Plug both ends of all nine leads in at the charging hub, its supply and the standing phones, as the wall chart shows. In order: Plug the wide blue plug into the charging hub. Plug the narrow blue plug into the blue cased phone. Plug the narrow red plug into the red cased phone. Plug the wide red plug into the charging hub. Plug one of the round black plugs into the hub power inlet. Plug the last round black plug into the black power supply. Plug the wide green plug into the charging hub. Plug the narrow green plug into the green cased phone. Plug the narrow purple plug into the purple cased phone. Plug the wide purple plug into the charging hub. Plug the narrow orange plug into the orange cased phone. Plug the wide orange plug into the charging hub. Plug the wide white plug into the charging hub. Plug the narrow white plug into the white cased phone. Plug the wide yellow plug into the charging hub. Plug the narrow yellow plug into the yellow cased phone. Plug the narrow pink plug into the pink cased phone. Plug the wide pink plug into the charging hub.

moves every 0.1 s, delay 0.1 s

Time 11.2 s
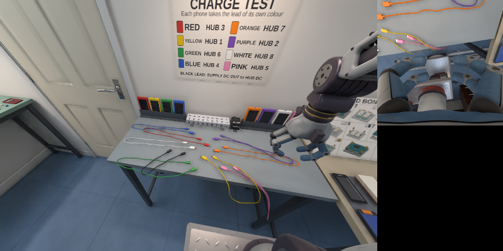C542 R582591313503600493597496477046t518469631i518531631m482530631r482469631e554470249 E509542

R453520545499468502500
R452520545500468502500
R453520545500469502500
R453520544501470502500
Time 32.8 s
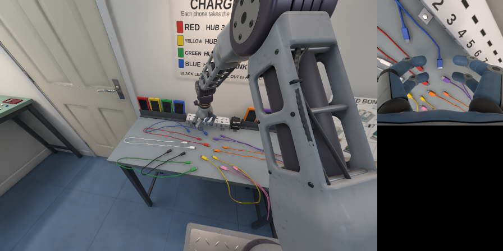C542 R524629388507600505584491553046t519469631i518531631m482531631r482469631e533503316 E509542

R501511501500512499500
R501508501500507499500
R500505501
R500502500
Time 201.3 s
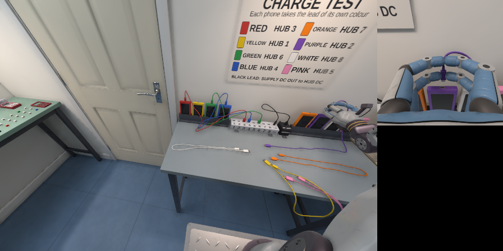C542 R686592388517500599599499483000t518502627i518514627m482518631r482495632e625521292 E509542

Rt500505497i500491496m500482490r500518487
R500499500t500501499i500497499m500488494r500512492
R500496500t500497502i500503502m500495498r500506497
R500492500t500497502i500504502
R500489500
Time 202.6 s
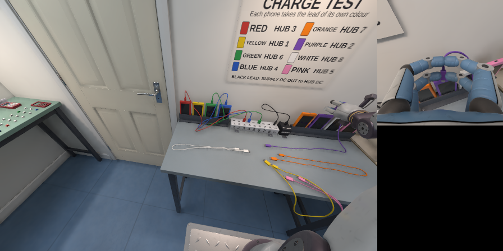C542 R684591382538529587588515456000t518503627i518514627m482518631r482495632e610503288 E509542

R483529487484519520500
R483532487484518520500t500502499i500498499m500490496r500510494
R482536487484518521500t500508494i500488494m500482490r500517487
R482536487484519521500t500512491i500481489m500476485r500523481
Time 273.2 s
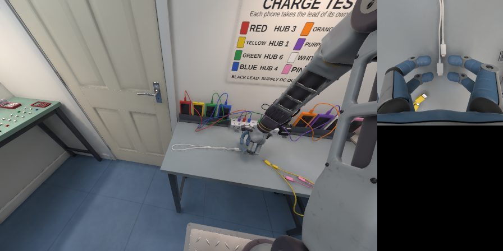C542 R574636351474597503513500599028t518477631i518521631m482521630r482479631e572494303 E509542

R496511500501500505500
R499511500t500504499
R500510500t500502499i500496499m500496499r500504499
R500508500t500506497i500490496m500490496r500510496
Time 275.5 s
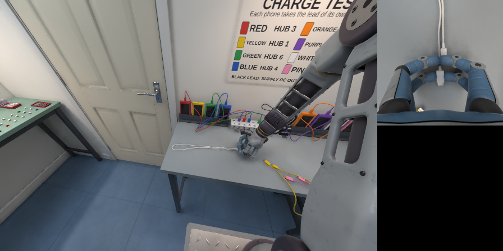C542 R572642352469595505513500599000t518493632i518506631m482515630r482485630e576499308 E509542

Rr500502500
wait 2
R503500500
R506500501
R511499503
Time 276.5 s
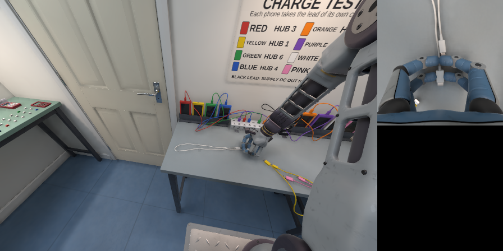C542 R579641354468595504513500599000t518492630i518505630m482514630r482485630e579500308 E509542

R517499504
R514501503
R509501502
R504501501
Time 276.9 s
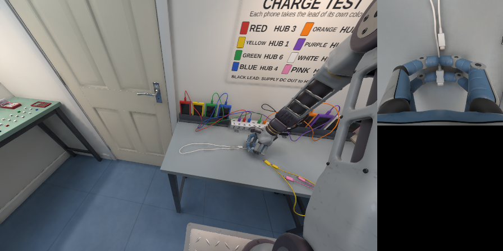C542 R585641355468595505513500599000t518492630i518505630m482514630r482485630e583501308 E509542

hold
hold
hold
Rt500498500i500502500m500501500r500500499
Rt500488502i500513501m500508500r500493500
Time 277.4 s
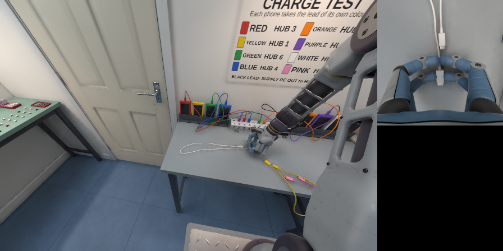C542 R586641355468595505513500599000t518492630i518505630m482514630r482485630e583502308 E509542

Rt500480501i500523501m500515501r500486501
Rt500479502i500523501m500515501r500485501
Rt500487500i500516500
R500500500t500494500r500493500
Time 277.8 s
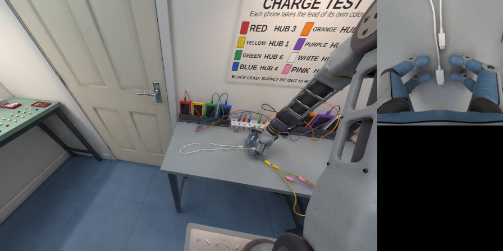C542 R586641355468595505513500599038t518472632i518526631m482527631r482473630e583502308 E509542

R500499500r500495500
R500498500r500496500
R500494500t500500499r500499500
R500490500r500501500
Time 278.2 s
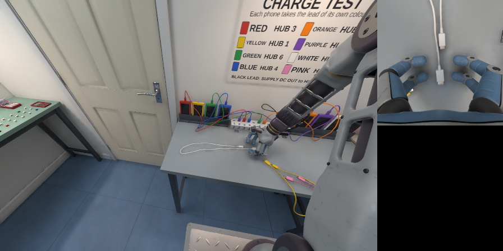C542 R586641355468595504513500599046t518468632i518531631m482530631r482467630e583501308 E509542

R498489501499500497500
R495491501499500492500
R491492501498500486500
R489491501497500481500
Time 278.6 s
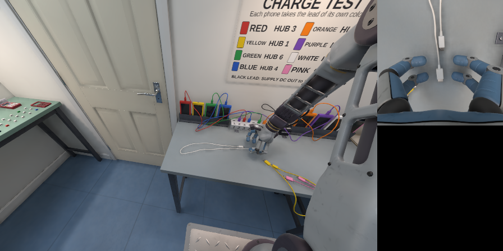C542 R584636355478597503514500599046t518469631i518531631m482530631r482469630e577497305 E509542

R489491502497500481500
R491492502498500484500
R495495501499500490500
hold
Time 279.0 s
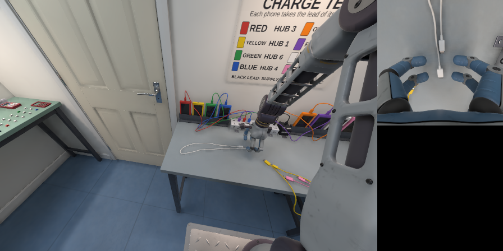C542 R581634356498600500513500599046t518469631i518531631m482530631r482469630e569494304 E509542

hold
hold
R502503499500499500500i500499500m500499500
R504506499500498500500t500503500i500496500m500496500r500504500
R506509498500498500500t500506500i500492500m500492500r500507500
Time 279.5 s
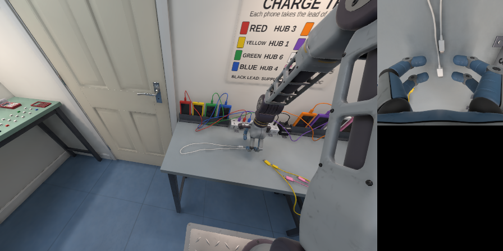C542 R582634356500600500513500599046t518469631i518531631m482530631r482469630e567493304 E509542

R507509498500498500500t500510500i500490500m500489500r500510500
R506510498500498500500t500511500i500488500m500488500r500512500
R505510499500498500500t500509500i500495500m500495500r500511500
R503510499500498500500t500507500i500495500m500495500r500505500
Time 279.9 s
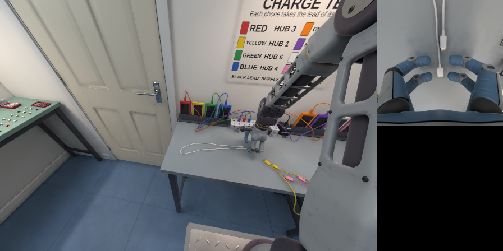C542 R584637355500600500510500600027t518478631i518521631m482520631r482478630e569495306 E509542

R503508499t500499500i500499500m500499500r500501500
R501508500t500497499i500494498m500493498r500504498
R501507500t500497500i500499500m500498500r500501500
R500506500t500503500i500498500r500502500
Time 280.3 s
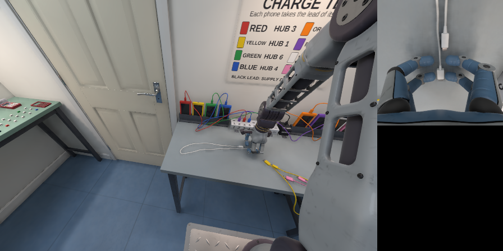C542 R585641355500600500508500600020t518481631i518517631m482516631r482483630e570497308 E509542

R500505500t500503499i500498499m500498499r500502499
R500504500t500504498i500495498m500495498r500505498
R499503500t500503498m500494497
R497502500t500503499i500495498m500493497r500506498
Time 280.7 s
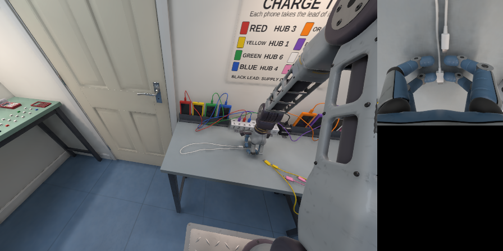C542 R585643355500600500508500600014t518484630i518514629m482514630r482485629e571499310 E509542

R493502500t500500502i500503502m500502501r500499502
R491501500
R491501501
R494502501m500501501
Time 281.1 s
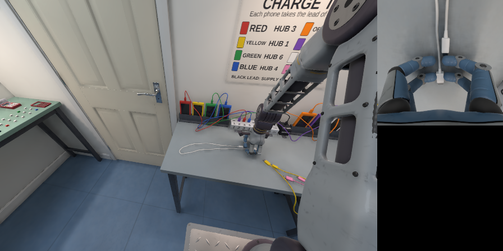C542 R583643355500600500508500600012t518485630i518513630m482515630r482485630e570499310 E509542

R497503501m500501501
hold
R500503500
Rr500500501
hold
Ri500501501
Rt500503500i500497500m500497500
Rt500505500i500495500m500495500
Rm500499500
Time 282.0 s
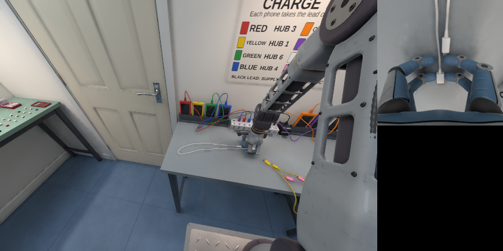C542 R582643355500600500508500600013t518485630i518514630m482515631r482485630e569499310 E509542

Rt500504500i500495500m500501500
Rt500503500i500495500
hold
Rt500503500i500496500
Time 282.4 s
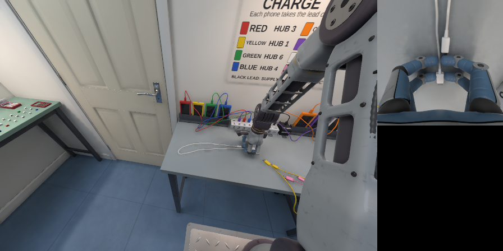C542 R582643355500600500508500600001t518491630i518508630m482515630r482485630e569499310 E509542

Ri500495500
Rt500503500
Rt500499500i500499500r500501500
Rt500505497i500492495m500491496r500509496
Rt500510493i500484489m500483490r500517490
Rt500514490i500479484m500478486r500522486
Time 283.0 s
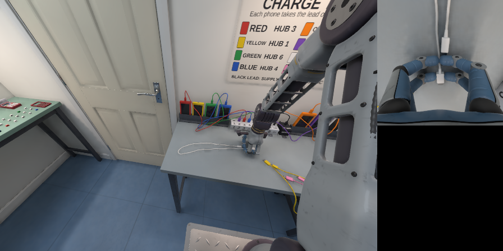C542 R582643355500600500508500600000t518491630i518507631m482515630r482485630e569499310 E509542

hold
hold
hold
R503500499
R507498498
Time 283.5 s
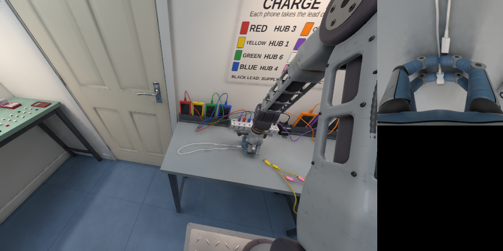C542 R582643355500600500508500600000t518492630i518506630m482513630r482486630e569499310 E509542

R513497497i500479485
R517496497
R521496497
R522498496t500514490
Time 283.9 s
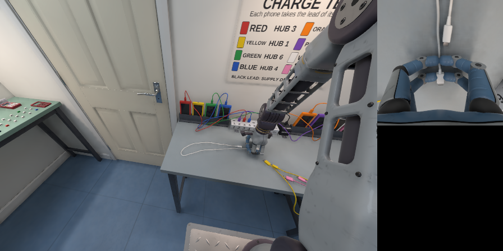C542 R587642354500600500508500600000t518492630i518506630m482513630r482486630e571498309 E509542

R521500495
R519502495
R515503497
R511504498
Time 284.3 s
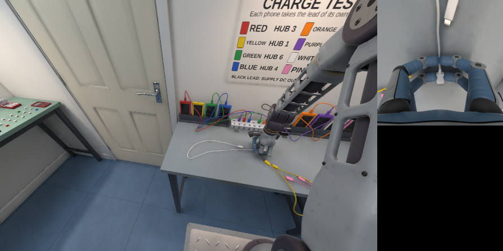C542 R595642352500600500508500600000t518492630i518506630m482513630r482486630e576498308 E509542

hold
hold
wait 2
Rt500511492i500482487m500482489r500518489
Rt500498497i500498495m500495496r500505496
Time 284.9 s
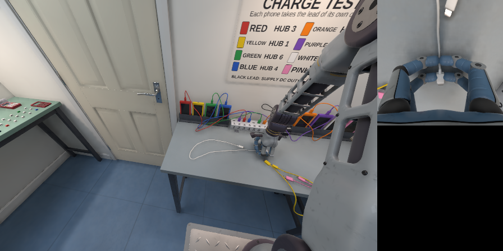C542 R597643352500600500508500600000t518492630i518506630m482513630r482486630e578499308 E509542

Rt500483501i500518500m500511500r500489500
Rt500477502i500525501m500517501r500483501
Rt500478502i500526502m500520501r500481501
Rt500488501i500514501m500512501r500488501
